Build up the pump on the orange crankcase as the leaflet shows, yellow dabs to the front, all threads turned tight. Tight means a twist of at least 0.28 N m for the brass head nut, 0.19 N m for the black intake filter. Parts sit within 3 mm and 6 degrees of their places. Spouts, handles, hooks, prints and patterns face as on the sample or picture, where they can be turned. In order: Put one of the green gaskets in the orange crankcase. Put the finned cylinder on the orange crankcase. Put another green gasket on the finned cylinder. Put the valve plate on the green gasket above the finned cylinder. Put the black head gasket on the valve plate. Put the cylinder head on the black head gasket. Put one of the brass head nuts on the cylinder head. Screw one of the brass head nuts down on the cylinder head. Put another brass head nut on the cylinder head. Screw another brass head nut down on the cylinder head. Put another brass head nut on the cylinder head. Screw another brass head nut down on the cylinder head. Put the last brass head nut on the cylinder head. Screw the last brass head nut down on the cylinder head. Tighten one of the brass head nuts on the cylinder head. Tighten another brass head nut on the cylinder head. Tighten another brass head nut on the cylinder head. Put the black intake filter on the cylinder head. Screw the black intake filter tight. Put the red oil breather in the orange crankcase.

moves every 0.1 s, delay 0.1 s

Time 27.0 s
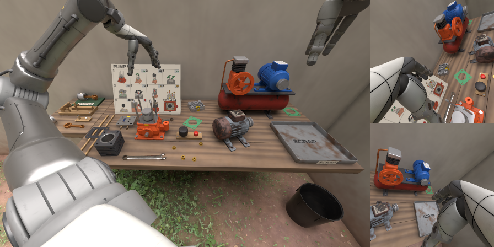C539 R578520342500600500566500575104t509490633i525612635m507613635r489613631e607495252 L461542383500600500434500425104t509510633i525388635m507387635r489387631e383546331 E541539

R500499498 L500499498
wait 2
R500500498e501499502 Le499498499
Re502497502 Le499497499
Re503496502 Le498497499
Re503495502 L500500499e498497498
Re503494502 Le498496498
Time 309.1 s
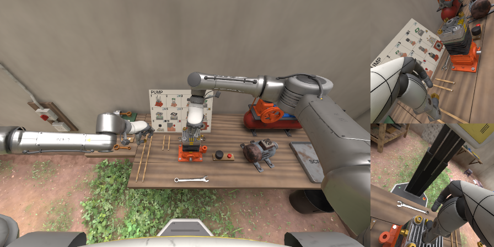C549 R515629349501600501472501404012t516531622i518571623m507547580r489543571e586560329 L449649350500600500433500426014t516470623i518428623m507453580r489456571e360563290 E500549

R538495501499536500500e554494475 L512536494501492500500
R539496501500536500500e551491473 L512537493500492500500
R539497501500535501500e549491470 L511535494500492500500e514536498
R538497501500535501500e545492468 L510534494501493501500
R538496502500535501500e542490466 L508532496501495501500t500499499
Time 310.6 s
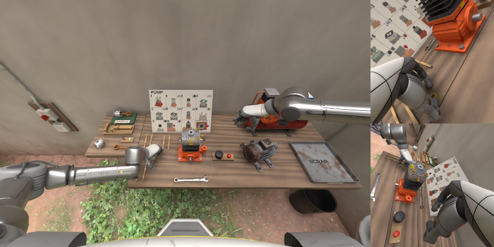C549 R570625353500600500415500553012t516531622i518571623m507547580r489543571e644543279 L457693346500600500449500414014t516470622i518428623m507453580r489456571e375605283 E500549

R508499500500509500500 L499504499
R502499500
hold
hold
hold
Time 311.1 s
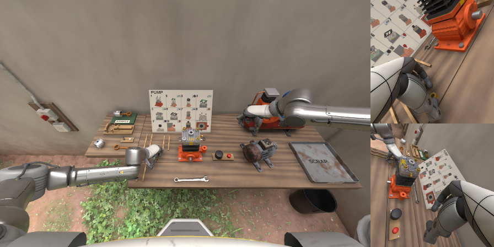C549 R573625353500600500422500562012t516531622i518571623m507547580r489543571e646543275 L457694346500600500449500414013t516470621i518428623m507453580r489456571e375606283 E500549

Lt500501502
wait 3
L500503499
L499503498t500501502
L498503497
L497503495t500501503
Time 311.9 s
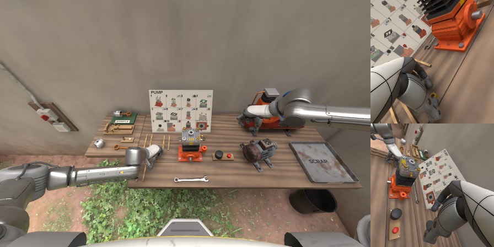C549 R573625353500600500422500562012t516531622i518571623m507547580r489543571e646543276 L456694346500600500449500414013t516470621i518428623m507453580r489456571e375606283 E500549

L497503494
L497502494t500501501
hold
Lt499504501
Li499500501
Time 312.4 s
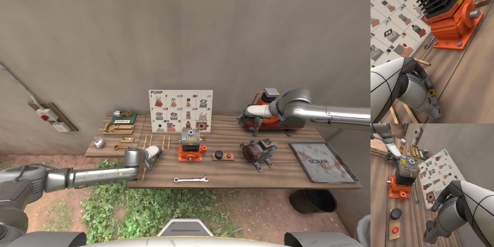C549 R573625353500600500422500562012t516531622i518571623m507547580r489543571e646543275 L456694345500600500449500414012t517468623i518428623m507453580r489456571e374606281 E500549

Lt499504501
Lt499505501
L498501499
L497500500t499504500
hold
L498501500t500501500
Lt500498499
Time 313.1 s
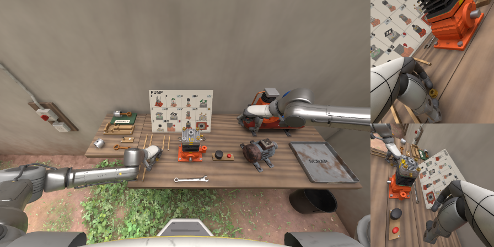C549 R573625353500600500422500562012t516531622i518571623m507547580r489543571e646543275 L455694345500600500449500414016t516473623i518429624m507453580r489456571e374606281 E500549

hold
Lt501497499
hold
Lt500499500i500502500
Lt501496500i501505500
hold
Lt501496500i501505500
Lt500496500i500504500
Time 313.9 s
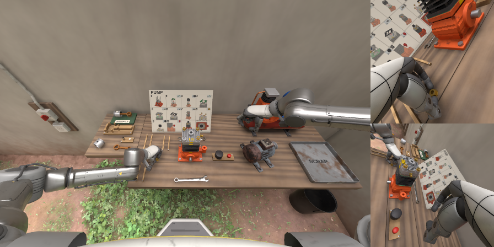C549 R573625353500600500422500562012t516531622i518571623m507547580r489543571e646543275 L455694345500600500449500414008t517467622i519433623m507453580r489456571e374606281 E500549

Lt501496500i500504500
Lt501496501i500504501
Lt499500500i500501500
Lt500498499i500503499m500500499r500500499
Lt500494498i501506497m500500496r500500497
Lt500493498i501507497
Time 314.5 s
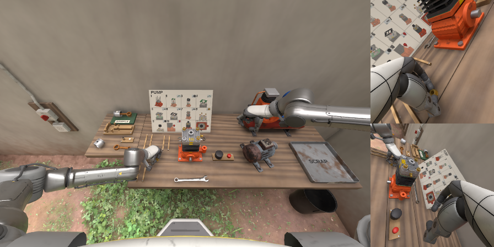C549 R573625353500600500422500562012t516531622i518571623m507547580r489543571e646543275 L455694345500600500449500414004t517464622i519436623m507453580r489456571e374606281 E500549

L499496499500499500500t500493498i501506497m500500497r500500497
L500490499t500492497i501507497m500500497r500500497
L501481499500496500500t500492497m500500497r500500497e496491505
L502473499500493500500t500492497m500500497r500500497e495490505
L505463499500489500500t500492498m500500497r500499497e496491506
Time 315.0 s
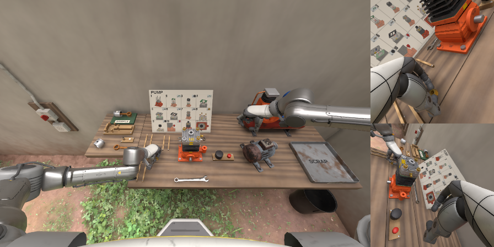C549 R573625353500600500422500562012t516531622i518571623m507547580r489543571e646543275 L456689345500600500453500412004t517464622i519436623m507453574r489456566e373605281 E500549

L509455500500486500500e499492508
L516449501500484500500t500492497m500500497r500499497e506495514
L522448501500483500500e513499519
L528450501500482500500t500492497m500499497r500499498e522504525
L532451502500482501500
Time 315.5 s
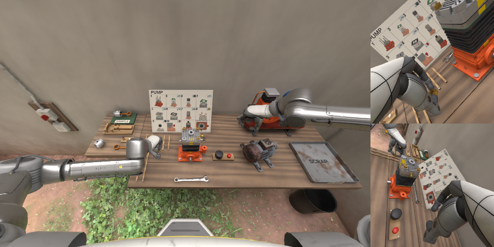C549 R573625353500600500422500562012t516531622i518571623m507547580r489543571e646542275 L463666345501600500477500403004t517464622i519436623m507453570r489455562e374601286 E500549

L537454502500483501500
L540457502500483501500
L542460502500482500500e557510536
L544462502500482500500
L543465502500483500500
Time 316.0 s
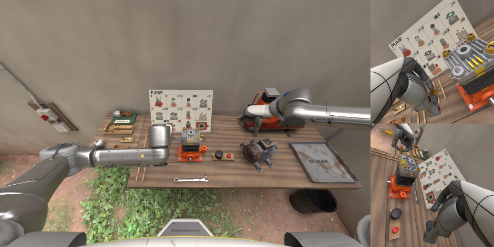C549 R573625353500600500422500562012t516531622i518571623m507547580r489543571e646542275 L482644347501600500508500400004t517464622i519436623m507452568r489454561e394607301 E500549

L540471501500485501500
L530484501500489501500e545500517
L519496500500493500500e527498510
L507501499
L501501499500499500500
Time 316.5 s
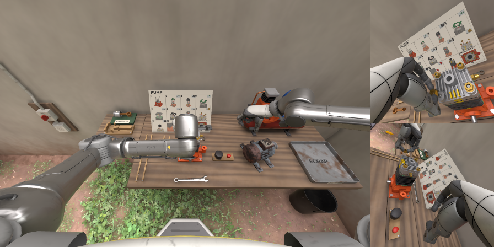C549 R573625353500600500422500562012t516531622i518571623m507547580r489543571e645542275 L497635347500600500528500404004t517464622i519436623m507452568r489454561e418608311 E500549

hold
hold
hold
hold
hold
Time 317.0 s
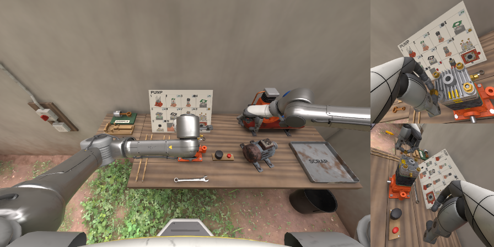C549 R573625353500600500422500562012t516531622i518571623m507547580r489543571e646542275 L497636348500600500529500404004t517464622i519436623m507452568r489454561e420608311 E500549

L498499499
hold
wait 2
L499503500t501487495i502512494
L499507500t502481493i504518491
L499508500499500500500t502481492i504518490
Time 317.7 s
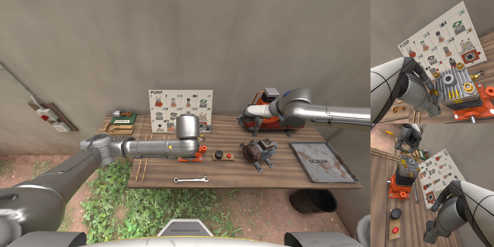C549 R573625353500600500422500562012t516531622i518571623m507547580r489543571e646543275 L497636348500600500529500404004t517464622i519436623m507452568r489454561e420609311 E500549

L499506500t501483493i503516491r500499499
L499503499t500489496i502511495m500500499
L499502499t501491497i502509496
L499502499t500491497
L499502499t500491497
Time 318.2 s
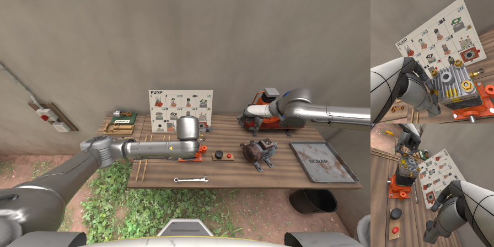C549 R573625353500600500422500562012t516531622i518571623m507547580r489543571e646542275 L497639348500600499529499404004t517464622i519436624m507452567r489453560e419610310 E500549

Lt500491497
Lt500492497
Lt500491497
Lt500491497i501509496
Lt501488495i502512494
L499500499500503500500t501487495i503513493
L499500498500507500500t501486495i503514493
L499500499500512500500t501484494i503516492
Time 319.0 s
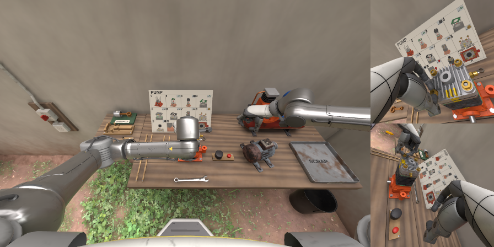C549 R573625353500600500422500562012t516531622i518571623m507547580r489543571e646543275 L497640348499600499527499404003t518463622i519436623m507452567r489453560e419610310 E500549

L500500499500518499500t501483494i502518491e480488503
L500501499500532499500t501482493i501519490
L500501500499546500500t502482493
L500501500499554500500t502482492i501519489e451463502
L501501499499556499500t502482493
